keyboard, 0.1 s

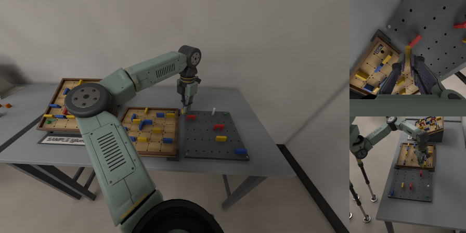R 56 382 495, 0 100 1, 65 0 -76, 11. Base. Camera 496, 0 67 74, 100 0 0

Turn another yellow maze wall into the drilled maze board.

> a18 w1 q4 x11
